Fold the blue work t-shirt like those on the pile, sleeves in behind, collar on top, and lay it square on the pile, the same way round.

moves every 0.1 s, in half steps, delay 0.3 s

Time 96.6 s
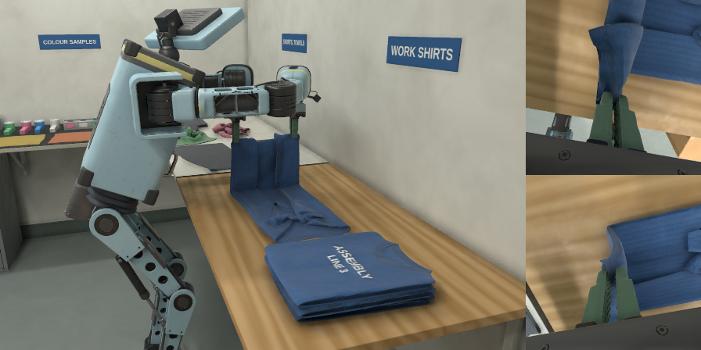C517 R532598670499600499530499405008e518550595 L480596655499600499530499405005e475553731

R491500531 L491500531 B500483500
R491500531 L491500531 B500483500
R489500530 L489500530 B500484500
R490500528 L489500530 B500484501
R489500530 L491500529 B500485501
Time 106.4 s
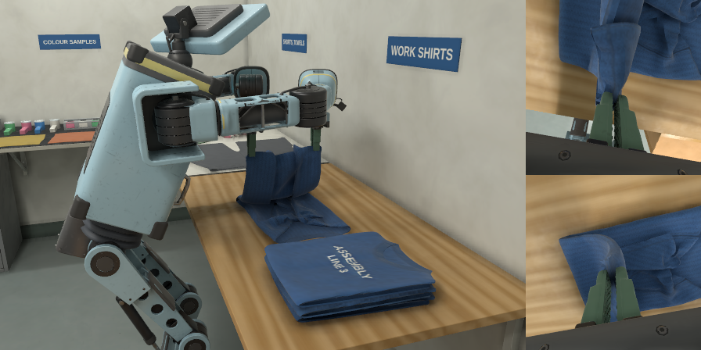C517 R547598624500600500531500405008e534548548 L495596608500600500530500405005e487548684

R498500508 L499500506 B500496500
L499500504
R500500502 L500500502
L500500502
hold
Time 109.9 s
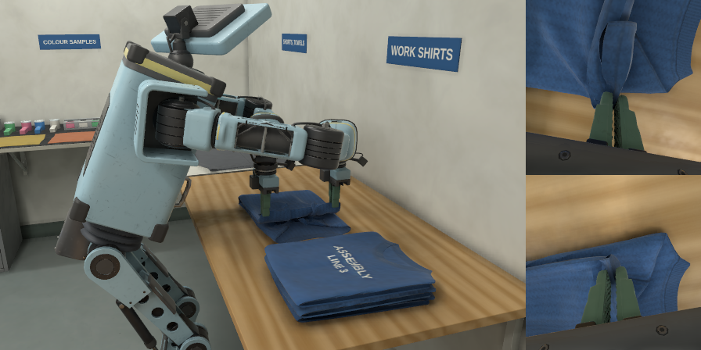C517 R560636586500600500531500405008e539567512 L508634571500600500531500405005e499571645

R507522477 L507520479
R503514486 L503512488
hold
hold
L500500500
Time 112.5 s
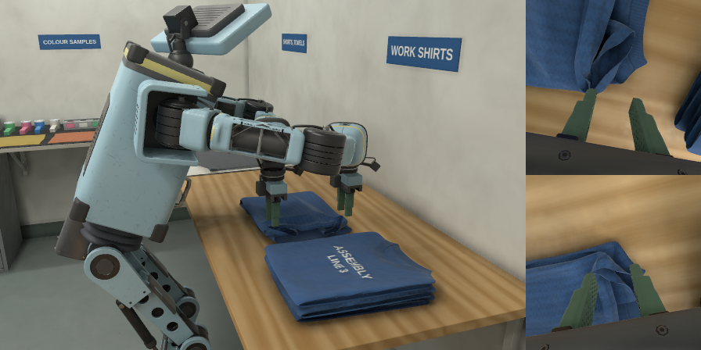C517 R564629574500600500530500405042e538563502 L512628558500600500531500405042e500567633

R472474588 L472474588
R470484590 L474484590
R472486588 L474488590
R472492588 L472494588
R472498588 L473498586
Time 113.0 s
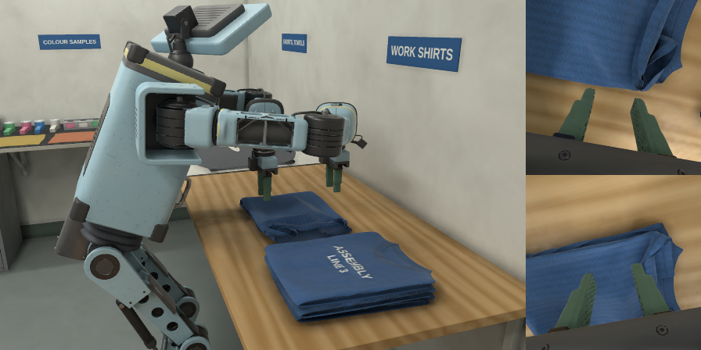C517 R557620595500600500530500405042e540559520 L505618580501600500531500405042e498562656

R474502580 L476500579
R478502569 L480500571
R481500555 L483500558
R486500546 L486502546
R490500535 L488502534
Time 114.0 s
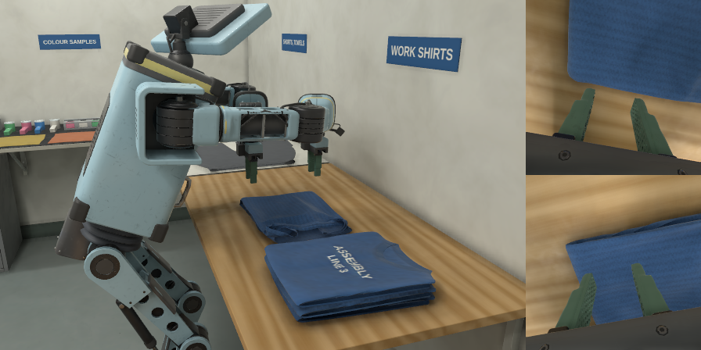C517 R547619626500600500530500405042e532559550 L495617610500600500531500405042e484561686

B500502500
B500509501
B500518501
B500524501
B501526501
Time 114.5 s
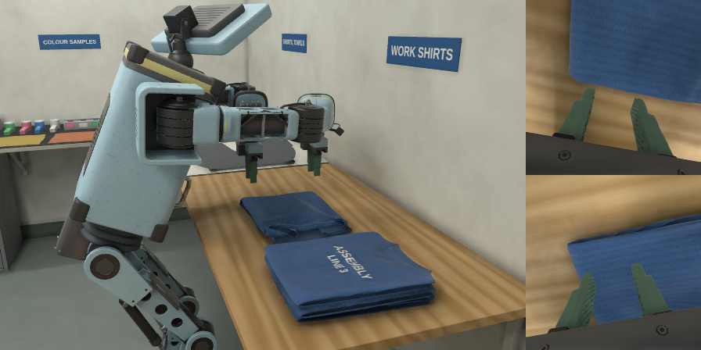C517 R547619627500600500530500405042e532559551 L495617611500600500531500405042e483561687

B501523502
B500515501
hold
hold
hold
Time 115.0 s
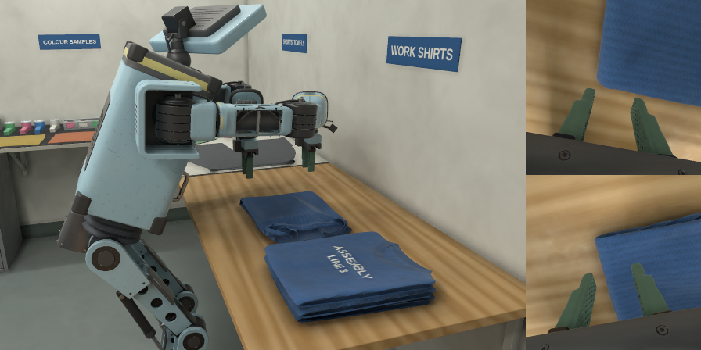C517 R543619640500600500531499405042e529559563 L491617624500600500531500405042e479561699

hold
hold
hold
hold
R500502500 L500502500
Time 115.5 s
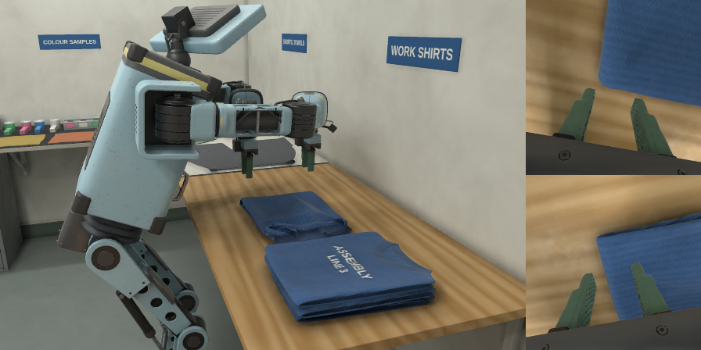C517 R543619639500600500531500405042e529559563 L491617623500600500531500405042e480561698

R502512500 L500512502
R502522502 L499522504
R502532502 L501532504
R503536503 L501538504
R503542503 L499542504
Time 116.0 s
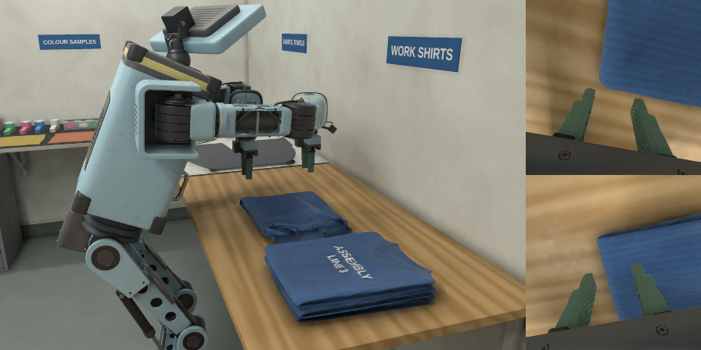C517 R543621639500600500531500405042e528560563 L491620623500600500531500405042e479563699

R503542505 L499542506
R503542505 L499542506
R503540503 L501538504
R502534502 L501534504
R502526502 L499528504
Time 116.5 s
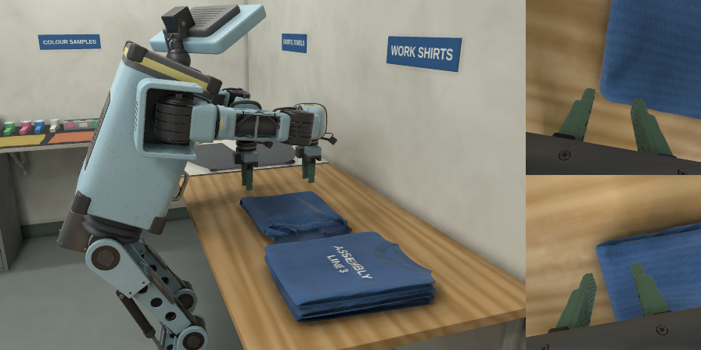C517 R544632640500600500531500405042e527566565 L491631625500600500531500405042e477569699

R502516502 L498516502
hold
hold
L500500500500502500500
hold
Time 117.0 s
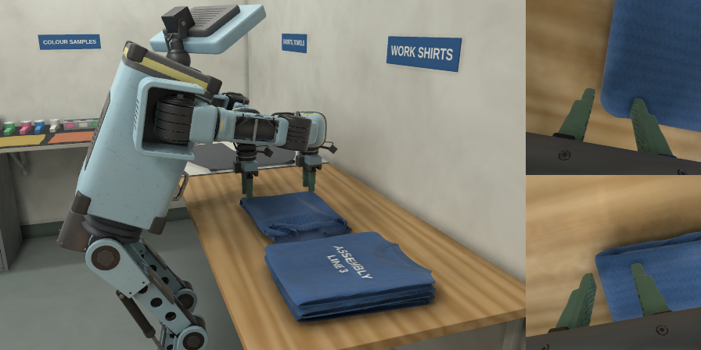C517 R544638640500600500531500405042e525569567 L491636625500600500531500405042e476572700

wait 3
R500508500 L500508500
R500518500 L500516500
R502522502 L500520500
R502520502 L500518500
R502520502 L500520500
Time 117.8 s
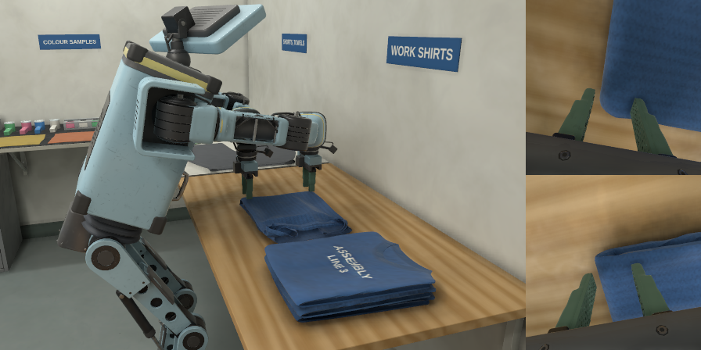C517 R544639640501600500531500405042e525570567 L491638626500600500530500405042e476573699

R502520502 L500518498
R500516502 L500514498
R498512502 L500510500
R500510500 L500508502
R500510500 L500508500
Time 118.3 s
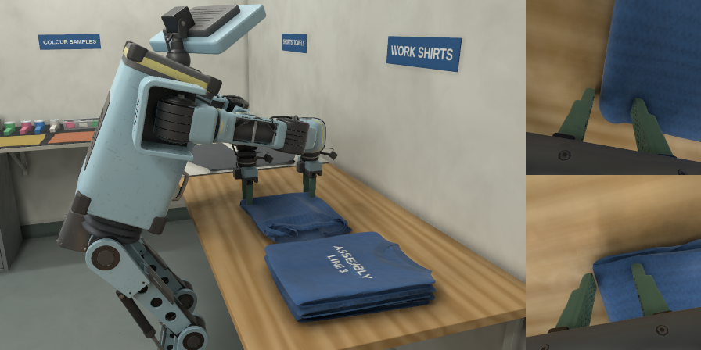C517 R545644641500600500531500405042e523572568 L491643625500600500530500405042e475576699

R500510500 L500506500
L500506500
hold
L500506500
R500508500502500502500
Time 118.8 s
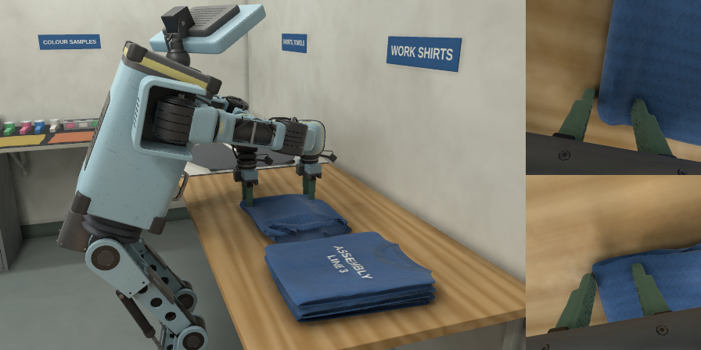C517 R544646641501600500531499405042e523573569 L491644625500600500530500405042e475576699

L500506502
hold
R500508498500500500492 L500506500500500500494
L500506498
R501506496502500502490 L500508498502498500494
R501508494 L501506496
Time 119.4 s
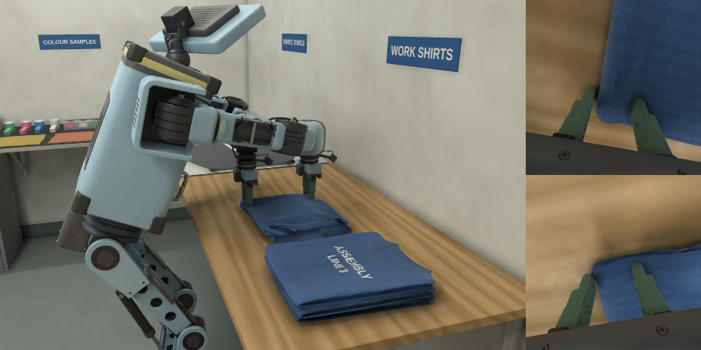C517 R544646641500600500531500405042e523573569 L491644625500600500530500405042e475577699

R503508495502500500495 L501506496502500502492
R504508493 L503508497
R501508494500500500494 L503508497502500500494
R504508493 L501506496
R503508495500500502494 L501506496500500500493
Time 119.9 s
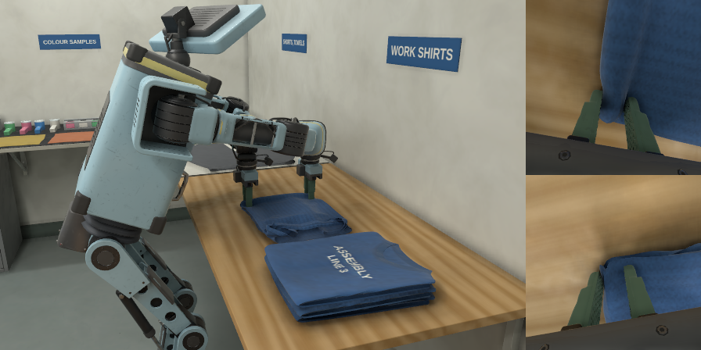C517 R545646640500600500531500405025e524573567 L491644624500600499531499405025e476577698

R504508493 L501506494
R504508493500500500494 L501508494502500500494
R504508493 L501508494
R504508493500502500494 L501506496500500502494
R504508493500502500494 L500506498500500502494
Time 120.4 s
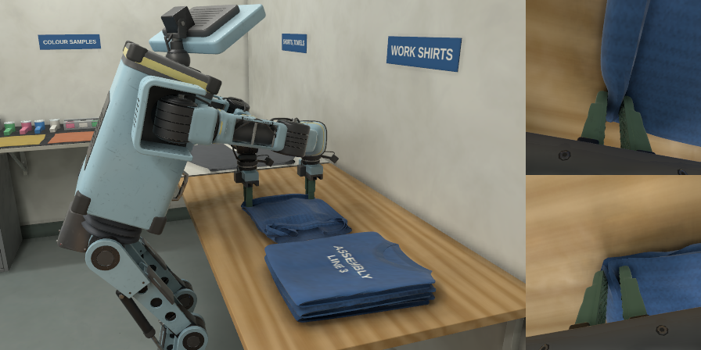C517 R545646638500600500531500405012e524573566 L492644623501600499531499405012e477577696

hold
L500508498
hold
R503510497 L500506500
hold
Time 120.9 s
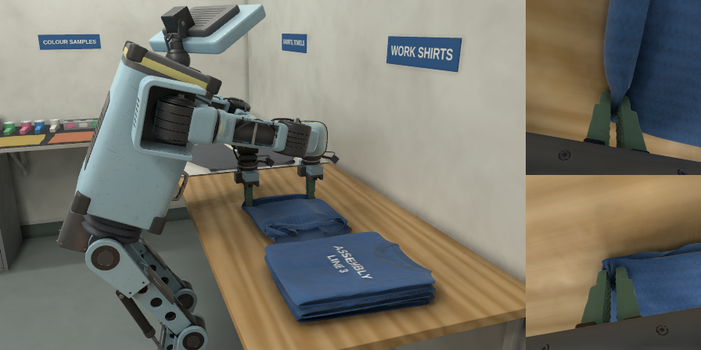C517 R545646638500600501531500405008e525573565 L492644622500600500531500405008e477577696

hold
R503508497 L500508500
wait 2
R503504495 L500502498
R504498491498498502500 L501496496
R505490485 L503488488
R506480481 L506480483
R508470475 L508470475
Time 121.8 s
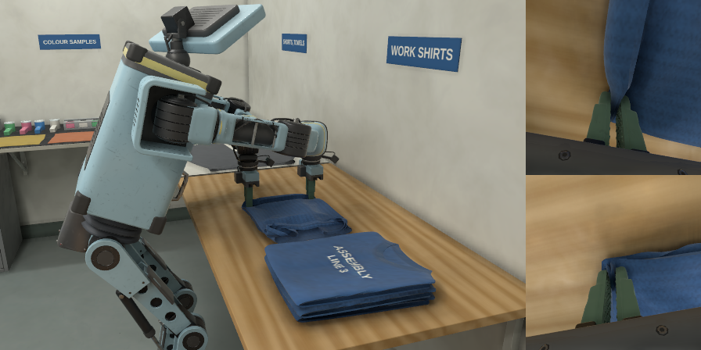C517 R546646637500600500531500405008e525573565 L492644622500600500531500405008e478577695

R510464472 L509464471
R514458466 L512458466
R513456462 L513456462
R514452456 L514454458
R514452456 L516452456
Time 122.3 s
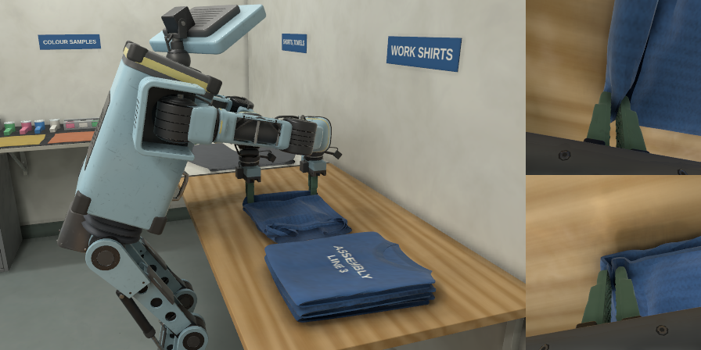C517 R548639631500600500531500405007e530568557 L494637616500600500531500405008e482574690

R516452456 L516452456
R516452456 L516452456
R518450455 L516450456500500502500
R518450457 L518450457
R517448459 L517450459
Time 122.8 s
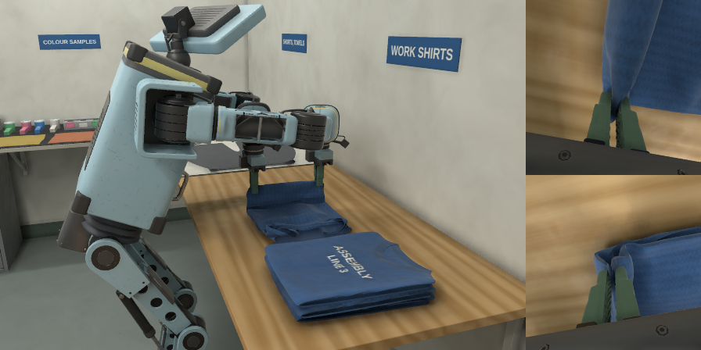C517 R552626620500600500531500405007e534561544 L498624605500600500531500405008e489568679

R515448460 L517448463
R515446462 L516446465
R516446467 L516446467
R515444471 L515444469
R514444472 L514442472
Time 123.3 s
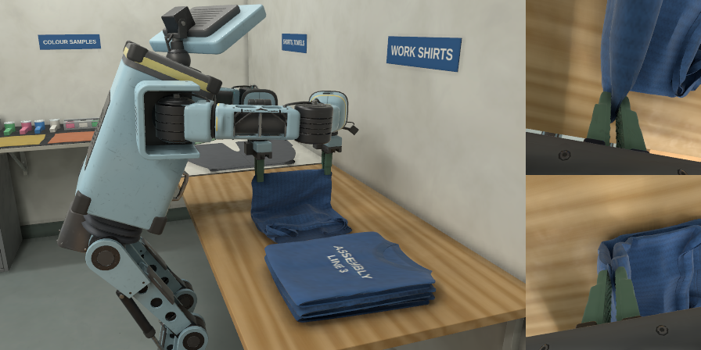C517 R556612609499600500531500405007e536554534 L503610594499600500531500405008e494560668

R513442476 L513442476
R515440481 L515442481
R514440485500500498500 L513442487e500438482
R513440489 L512442490e497432485
R510442492 L512440490
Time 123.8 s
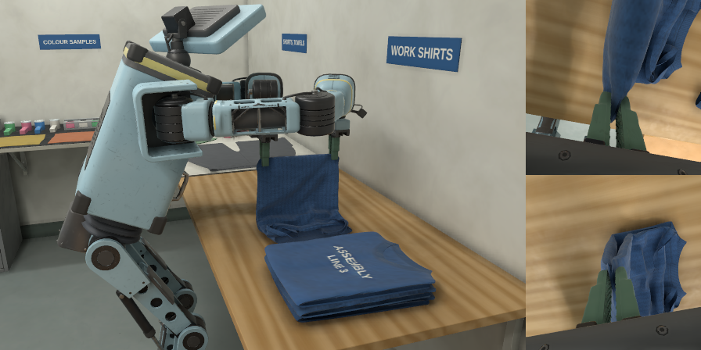C517 R560596602499600500531500405007e536547528 L507594586500600500531500405008e496551660

R510444494 L512444494
R511444496 L511444496e494454490
R509446498 L511448498e491446494
R506452499 L508452500e491454494
R508460500 L508460500
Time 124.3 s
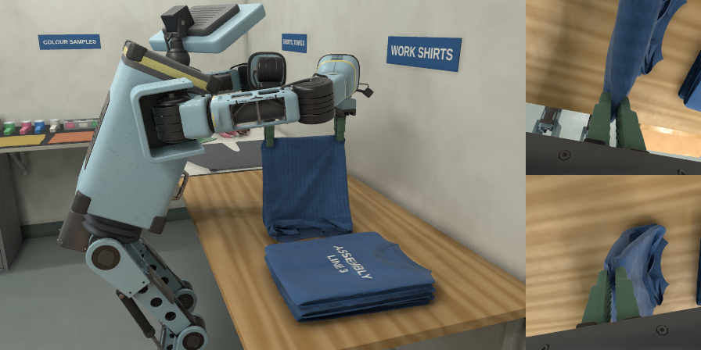C517 R564581599500600500531500405007e535539529 L510579584499600500531500405008e495537657

R508464502e494472509 L508466500
R504480501e497476505 L506478501e497480497
R502486500 L502486500e494480501
hold
R500500500 L500500502
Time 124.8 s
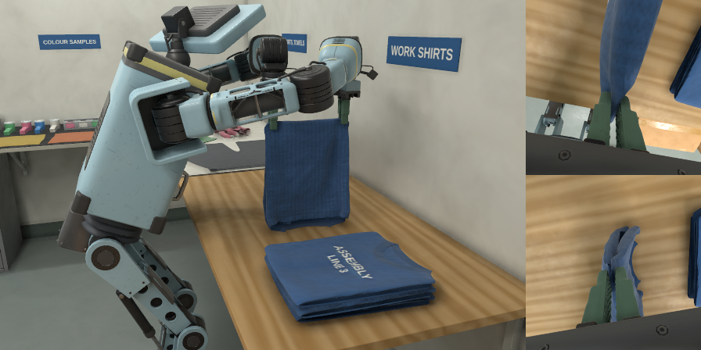C517 R566570599500600500531500405007e534532531 L512568583499600500531500405008e493529656

hold
L500500500
hold
hold
hold
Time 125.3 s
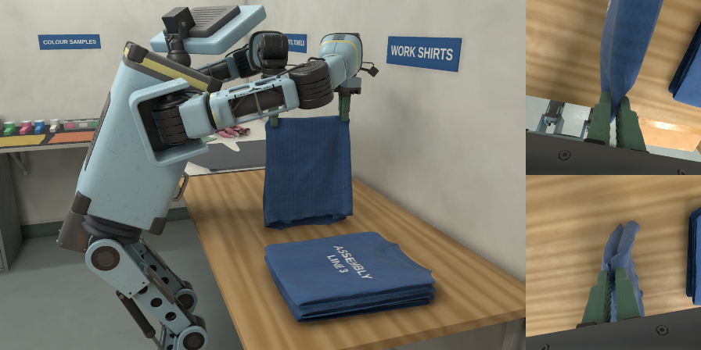C517 R566568599500600500531500405007e534532531 L512566584500600500531500405008e493527656

hold
hold
hold
hold
hold
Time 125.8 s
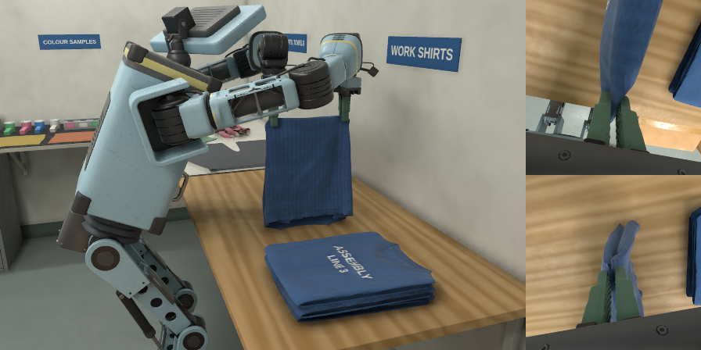C517 R566568599500600500531500405007e534532531 L512566583500600500531500405008e493527656

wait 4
R503496507500504500500 L505498507502504500500
R507492514500508500500 L509494516502508500500
R511488517500508500500 L511492525500508498500
R511488515500510500500 L510490529500508498500
R513490513500510500500 L509490533502510500500e492488525
R513490513502510500500 L509490533502512500500e486472528
R515488514502512500500 L510488537502512500500
